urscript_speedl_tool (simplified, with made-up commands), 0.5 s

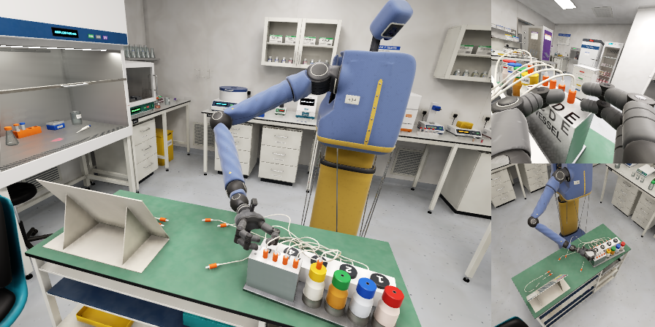R 92 557 677, 31 -2 -95, -94 -14 -31, 25, tips 0 -25 158, 15 23 160, -15 23 160. Base. Camera 718, 2 38 92, 100 -6 0

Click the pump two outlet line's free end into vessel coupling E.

speedl(in_tool([0.020, 0.001, -0.072, 0.00, 0.00, 0.00]), a=5)
rq_move(214)
set_thumb([0.000, 0.000, 0.000])
set_index([0.000, 0.000, 0.000])
set_middle([0.000, 0.000, 0.000])
set_base([0.000, 0.000, 0.000])
